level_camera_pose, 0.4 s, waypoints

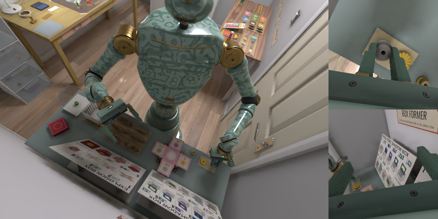R -82 571 242, 69 9 -72, -72 1 -69, 110. L 389 903 189, -5 93 -36, -99 0 13, 24. Base. Camera 963, 9 86 51, 99 -10 0
R479643311569509428428501431110 L597726297495593464401500513024 B500500500

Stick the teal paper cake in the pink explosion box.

L587720300493593464402500520022
